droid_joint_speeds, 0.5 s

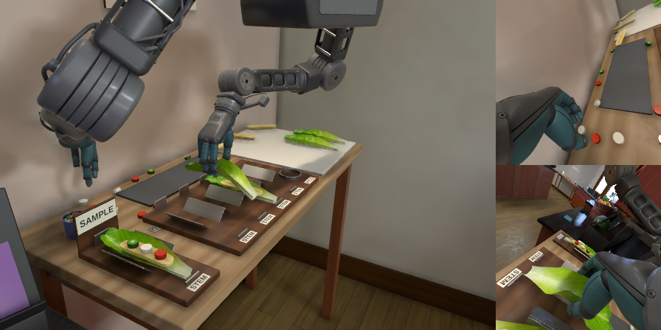R joints 18 25 -80 116 34 -58 -20, 174 92 119, 1 1 -100, -15 99 1, 35, tips 15 19 124, 24 71 126, 6 69 125, -10 41 65. L joints -12 48 -17 106 52 -43 -19, 418 294 92, 0 1 -100, -80 60 0, 30, tips 15 -24 125, 24 -69 125, 7 -69 126, -10 -40 66. Torso joints 583. Base. Camera -430 745 479, 57 -73 -37, -78 -62 2

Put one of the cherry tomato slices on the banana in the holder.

[0.00, 0.00, 0.00, 0.00, 0.00, 0.00, 0.00, 0.65, 0.000, 0.000, 0.000, 0.000, 0.000, 0.000, 0.000, 0.000, 0.000, 0.000, 0.000, 0.000, 0.11, -0.16, -0.18, -0.39, 0.07, 0.22, -0.27, 0.68, 0.000, 0.000, 0.000, 0.000, 0.000, 0.000, 0.000, 0.000, 0.000, 0.000, 0.000, 0.000, 0.000, 0.000, 0.000, 0.000]
